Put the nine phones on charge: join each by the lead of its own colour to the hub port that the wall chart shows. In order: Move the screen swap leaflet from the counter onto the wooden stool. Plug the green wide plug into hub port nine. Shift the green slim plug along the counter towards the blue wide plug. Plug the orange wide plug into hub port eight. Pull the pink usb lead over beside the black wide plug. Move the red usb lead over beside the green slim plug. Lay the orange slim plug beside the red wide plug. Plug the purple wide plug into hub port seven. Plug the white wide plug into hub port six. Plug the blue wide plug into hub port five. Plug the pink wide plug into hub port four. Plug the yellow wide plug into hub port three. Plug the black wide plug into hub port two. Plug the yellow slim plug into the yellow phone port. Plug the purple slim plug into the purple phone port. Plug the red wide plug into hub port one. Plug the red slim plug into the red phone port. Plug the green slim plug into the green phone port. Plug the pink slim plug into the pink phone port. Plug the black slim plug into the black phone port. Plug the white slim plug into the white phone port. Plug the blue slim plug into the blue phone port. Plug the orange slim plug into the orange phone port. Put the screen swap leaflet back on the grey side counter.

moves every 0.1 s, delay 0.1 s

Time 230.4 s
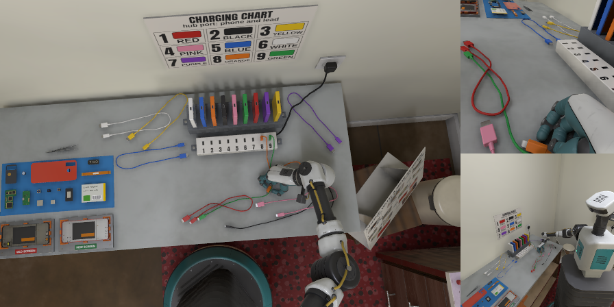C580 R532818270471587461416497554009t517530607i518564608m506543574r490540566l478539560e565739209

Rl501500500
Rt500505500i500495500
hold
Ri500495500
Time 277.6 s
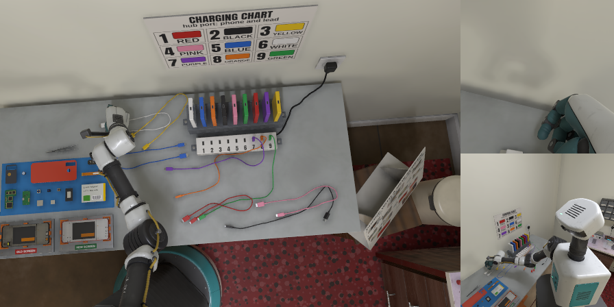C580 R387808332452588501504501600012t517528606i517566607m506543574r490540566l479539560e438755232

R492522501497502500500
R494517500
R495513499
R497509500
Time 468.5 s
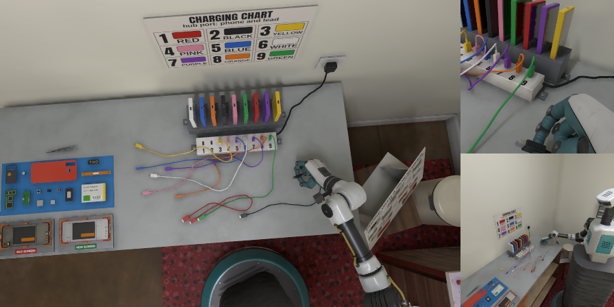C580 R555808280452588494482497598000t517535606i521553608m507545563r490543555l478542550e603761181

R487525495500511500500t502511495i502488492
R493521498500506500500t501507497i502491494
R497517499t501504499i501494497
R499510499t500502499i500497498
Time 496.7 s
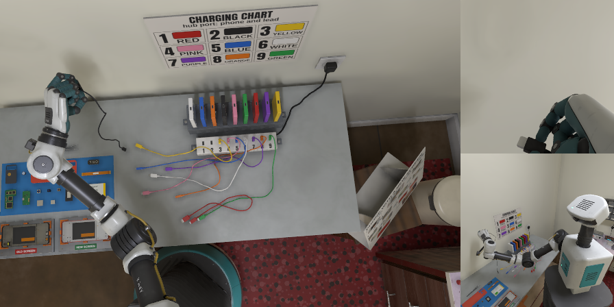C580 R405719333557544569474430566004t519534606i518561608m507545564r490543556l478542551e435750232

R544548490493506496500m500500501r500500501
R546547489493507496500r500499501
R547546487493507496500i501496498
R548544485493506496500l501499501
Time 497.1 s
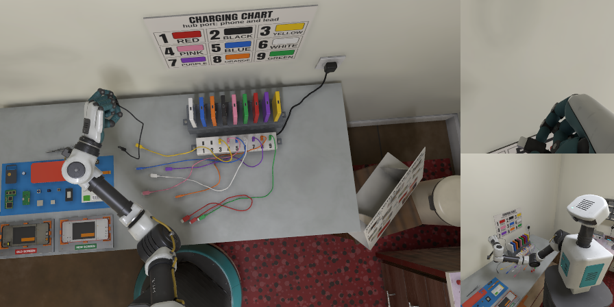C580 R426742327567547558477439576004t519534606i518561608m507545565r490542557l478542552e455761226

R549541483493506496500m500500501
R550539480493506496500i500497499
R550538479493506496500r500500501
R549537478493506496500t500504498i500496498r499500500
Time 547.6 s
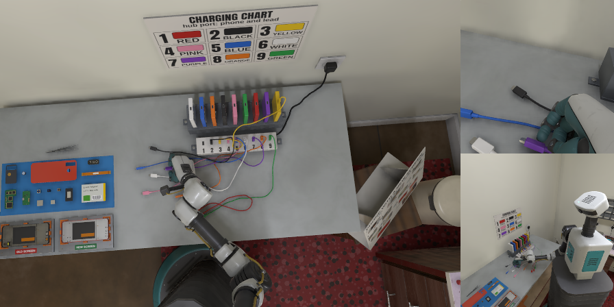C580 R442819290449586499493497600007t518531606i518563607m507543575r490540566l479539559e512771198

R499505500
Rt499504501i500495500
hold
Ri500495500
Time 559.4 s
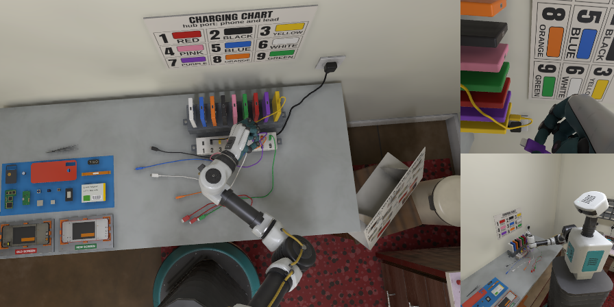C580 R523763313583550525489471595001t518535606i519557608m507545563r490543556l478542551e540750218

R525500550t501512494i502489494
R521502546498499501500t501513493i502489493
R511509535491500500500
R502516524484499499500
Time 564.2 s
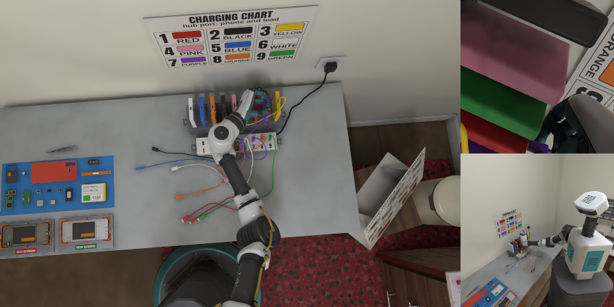C580 R532772338594529517483497599000t515537605i519557607m507545563r490543556l478542551e517753232

hold
hold
hold
hold
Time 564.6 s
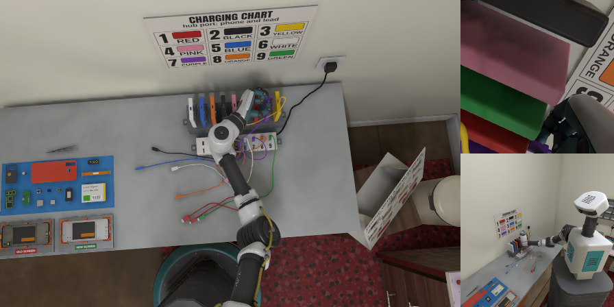C580 R532772338594529517483497599000t514537605i518557607m507545563r490543556l478542551e517753232

hold
hold
hold
hold
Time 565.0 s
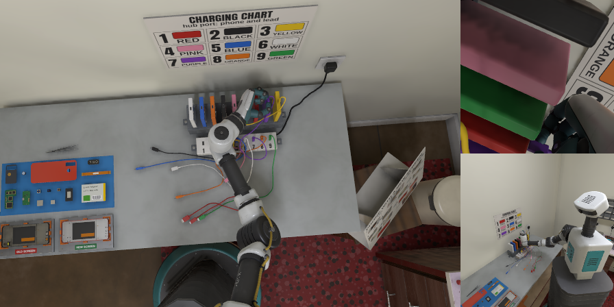C580 R532772338594529517483497599000t514537605i518557607m507545563r490543556l478542551e517753232

R501507497499496500500t507521486i504480487
R501507496499493500500t507522486
R501507496499497500500
R501508497499503500500i504479486
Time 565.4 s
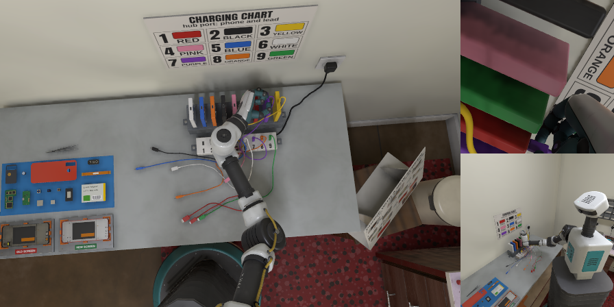C580 R532772338593529522478497597000t515537605i519557607m507545563r490543556l478542551e520753231

R500509498499508500500
R500509497499509499500
R500510497499504499500
R501510496499498500500
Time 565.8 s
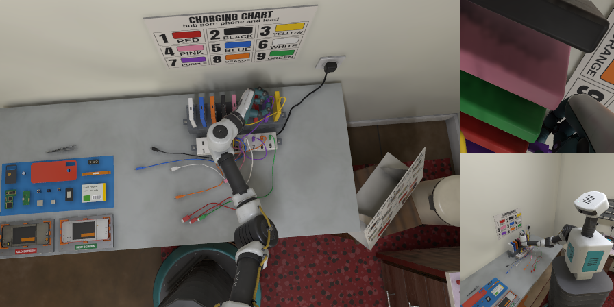C580 R532773338595529513487497599000t515537606i519557607m507545563r490543556l478542551e516753233

R501509496499495500500
hold
hold
R501510497498505500500
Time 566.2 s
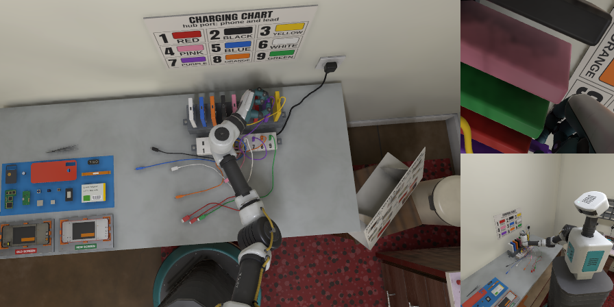C580 R532773338594529518482497598000t515537606i519558607m507545563r490543556l478542551e518753232

R501510497498508500500
R500510496499503500500
R500510495499495500500t508522485
R502510495499488500500
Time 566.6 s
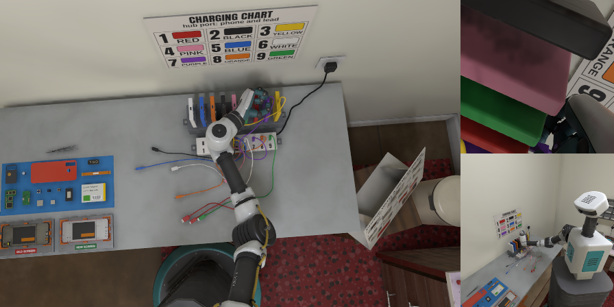C580 R532773338595529513487497599000t515537605i519558607m507545563r490543556l478542551e514752233

R502511496499487499500t506521486
R501511498498494499500
R500511498498503500500
R500510497498506500500
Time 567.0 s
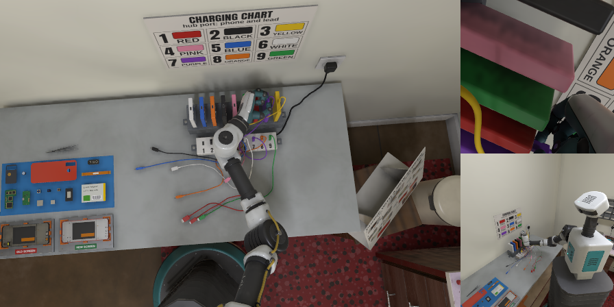C580 R532773339593529524476497597000t515538604i519558608m507545563r490543556l478542551e522753230

R501509496499505500500
R501509495
hold
hold
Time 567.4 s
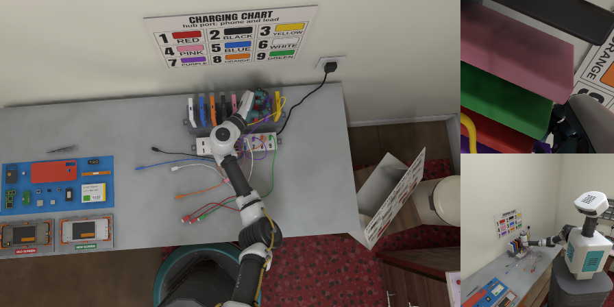C580 R532774338594529519481497598000t514538604i519558608m507545563r490543556l478542551e518753231

R501509496501497500500
R501510495503495500500
R502510495504498500500i505478484
R502510496504503500500
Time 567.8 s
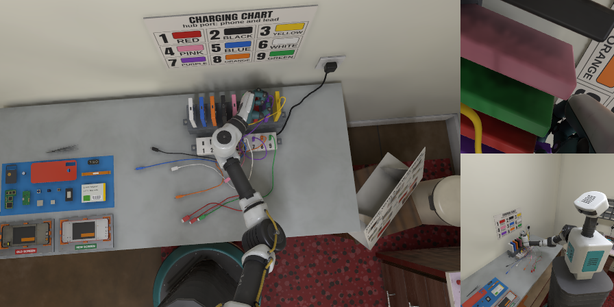C580 R532774338593529524477493597000t513539604i519558608m507545563r490543556l478542551e521753230

R500511496503507500500
R500511496502508500500
R500511496501503500500
R501511495500499500500
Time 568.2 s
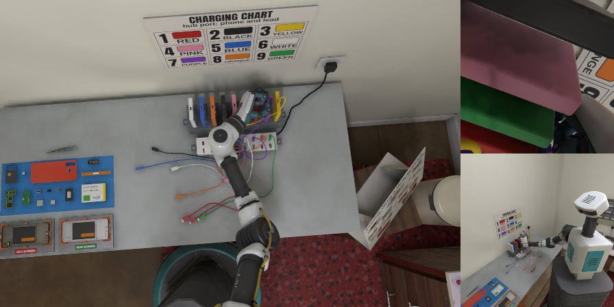C580 R532774338594528518485487598000t512539603i518558608m507545563r490543556l478542551e517753231

R502511495499497500500
hold
hold
R501508497498499499500
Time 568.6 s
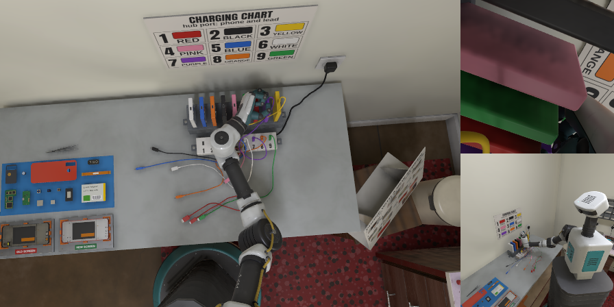C580 R532775338594528521482487597000t513539603i518558608m507545563r490543556l478542551e518754230

hold
hold
R500509498499500500500
R500509499
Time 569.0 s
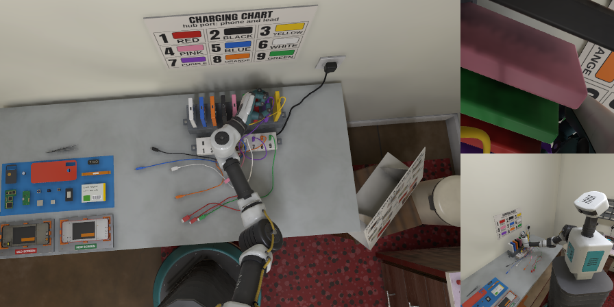C580 R532774338594528522481487597000t513539603i518558608m507545563r490543556l478542551e519754230

R500509499
hold
hold
R500505499
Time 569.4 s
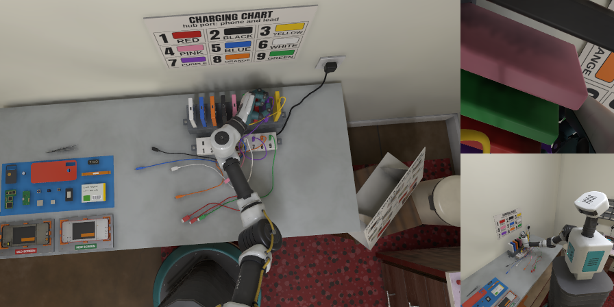C580 R532775338594528522481487597000t513539603i518558608m507545563r490543556l478542551e518754230

R499502499t507519489
R499501499t506514493i504483489m500499502r500499502l500499501
R499502499t504502499i501495496m500499506r500499503l500499503
Rt504493502i500504499m500497509r500498508l501498507
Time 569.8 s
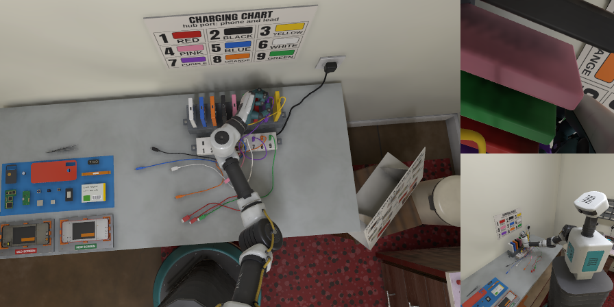C580 R532774338593528522481488597000t514537604i518558608m507544565r490542558l478541552e519754230

Rt504492503i499506499m500499508r500498507
Rt503493503i499506500m500499504
Rt502495502m500500502r500499503l500500502
Ri500500501m500501502l500500502
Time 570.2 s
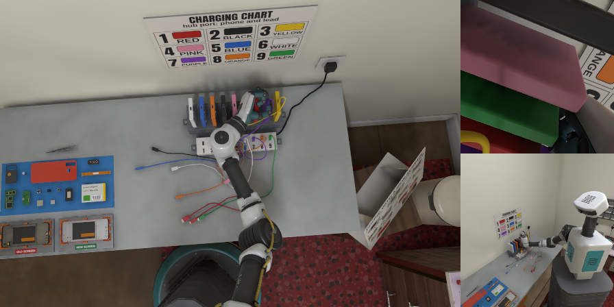C580 R532775339594528522481488597008t517530607i518564607m507542572r490541565l479539558e518754230

R499500499t502498500i500499500
R494498498
R489495496
R484489493t501500500
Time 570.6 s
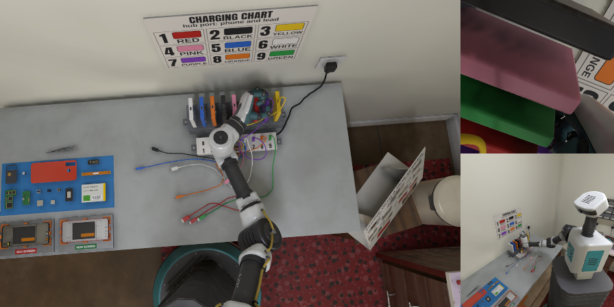C580 R531774338594528521481488598010t519528607i518564608m507543574r490540566l479539560e518754230

R482485491t499501500i500501500
R478482487500500502500
R473481483499499506500
R466486473497496514500
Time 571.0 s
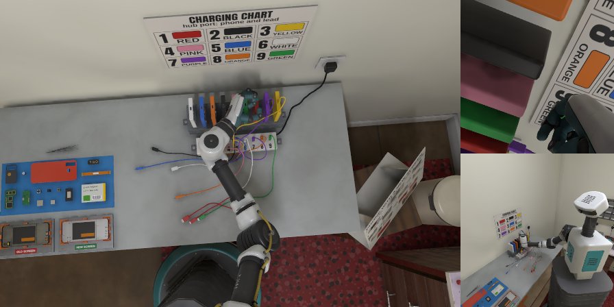C580 R522767334593530522481488597010t518529607i518565608m507543574r490540566l479539560e517755229

R461496463495494522500
R459506454493493527500
R458514450491493528500
R459519449490492528500
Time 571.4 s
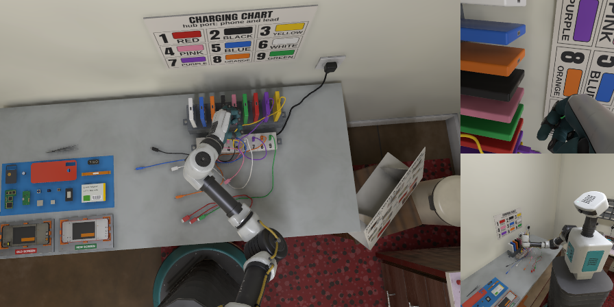C580 R505768319576559526476488596010t518529607i518565608m507543574r490540566l479539560e522757223

R460522449489493528500
R462522450489493527500
R461523449489493527500
R461523448488493527500
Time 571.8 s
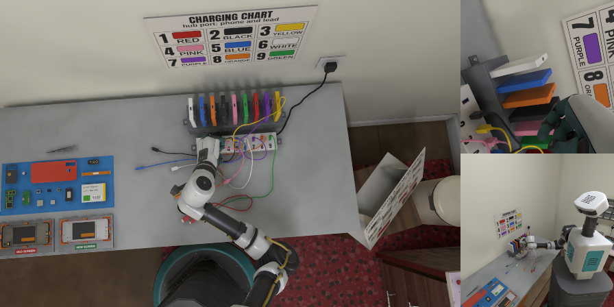C580 R488777298544587523469491595010t518529607i518565608m507543574r490540566l479539560e530759214

R462523448487493527500
R463522448486493527500
R463522448486494527500
R464521447485494528500
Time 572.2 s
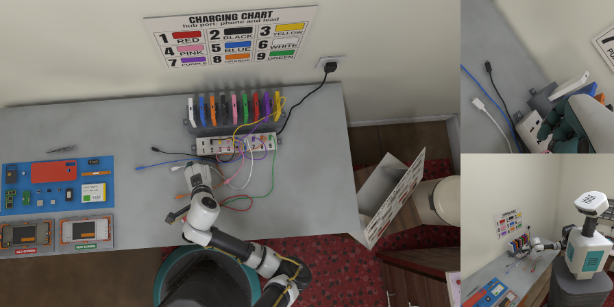C580 R470787276507599509462494592010t518529607i518565608m507543574r490540566l479539560e539759203

R466520448485494528500
R470518453485494527500
R475515460487496523500
R482512470490497518500
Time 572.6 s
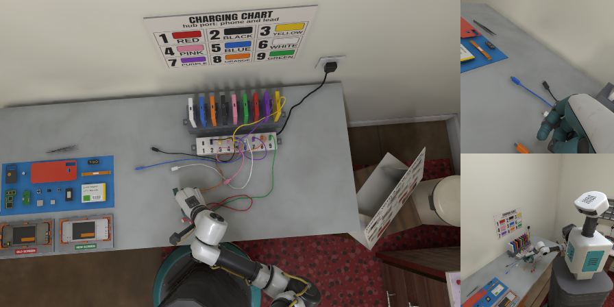C580 R454794252466593486455497589010t518529607i518565608m507543574r490540566l479539560e545758187

R488509480494498512500
R494506490496499506500
hold
hold
